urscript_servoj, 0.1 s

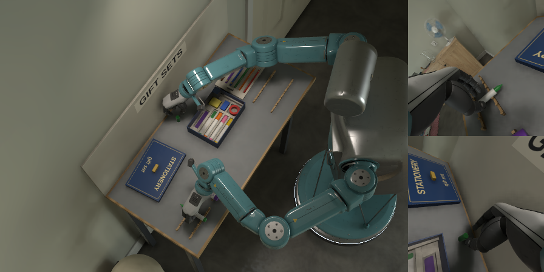R joints 92 10 -61 56 45 -72 33, 737 -79 57, -2 2 -100, 99 13 -2, 13, tips 15 27 124, 15 67 126, 6 44 74. L joints 98 37 -83 87 48 -103 104, 640 294 42, 0 0 -100, -50 -87 0, 21, tips 14 -29 124, 24 -65 125, 6 -65 125. Torso joints 163. Base. Camera 454 780 1799, 9 -40 -91, -100 -7 -7
servoj([1.6005, 0.1664, -1.0579, 0.9761, 0.7833, -1.2617, 0.5758]) # right
rq_move(220) # right
set_thumb([0.015, 0.027, 0.124]) # right
set_index([0.015, 0.067, 0.126]) # right
set_middle([0.006, 0.044, 0.074]) # right
servoj([1.7115, 0.6527, -1.4458, 1.5116, 0.8442, -1.8005, 1.8147]) # left
rq_move(200) # left
set_thumb([0.014, -0.029, 0.124]) # left
set_index([0.024, -0.065, 0.125]) # left
set_middle([0.006, -0.065, 0.125]) # left
set_torso([0.163])
set_base([0.000, 0.000, 0.0000])

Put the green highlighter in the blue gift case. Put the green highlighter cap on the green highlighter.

servoj([1.6004, 0.1670, -1.0578, 0.9773, 0.7833, -1.2618, 0.5763]) # right
rq_move(219) # right
set_index([0.015, 0.067, 0.125]) # right
servoj([1.7087, 0.6541, -1.4465, 1.5108, 0.8418, -1.7976, 1.8156]) # left
rq_move(201) # left
set_thumb([0.015, -0.029, 0.124]) # left
set_index([0.024, -0.064, 0.125]) # left
set_base([0.000, 0.000, -0.0001])
